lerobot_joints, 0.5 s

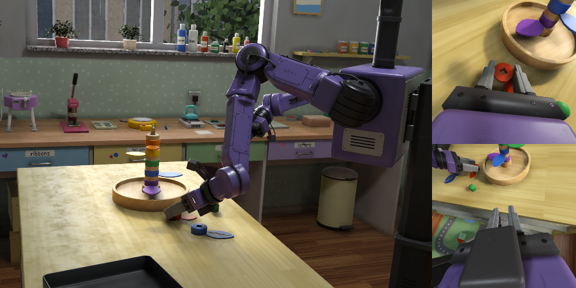R joints 80 49 85 116 -92 -31 6, 489 11 141, 29 76 -58, 93 -36 0, 20. L joints 109 -10 -30 123 -45 86 -173, 482 384 23, 82 -1 -57, -1 -100 0, 40. Torso joints 787. Camera -254 1569 543, 45 -86 -23, -88 -47 6
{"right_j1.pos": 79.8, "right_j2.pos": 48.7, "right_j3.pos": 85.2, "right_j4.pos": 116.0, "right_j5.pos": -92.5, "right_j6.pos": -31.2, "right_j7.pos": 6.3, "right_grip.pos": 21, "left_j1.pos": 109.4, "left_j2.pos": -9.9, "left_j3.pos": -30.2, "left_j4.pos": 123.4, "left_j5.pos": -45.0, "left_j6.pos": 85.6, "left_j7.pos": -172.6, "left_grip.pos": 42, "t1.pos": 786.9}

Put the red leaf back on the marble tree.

{"right_j1.pos": 79.7, "right_j2.pos": 48.7, "right_j3.pos": 85.2, "right_j4.pos": 115.9, "right_j5.pos": -92.7, "right_j6.pos": -31.1, "right_j7.pos": 6.3, "right_grip.pos": 21, "left_j1.pos": 128.4, "left_j2.pos": -16.3, "left_j3.pos": -30.2, "left_j4.pos": 131.0, "left_j5.pos": -48.5, "left_j6.pos": 73.0, "left_j7.pos": -161.8, "left_grip.pos": 32, "t1.pos": 787.8}
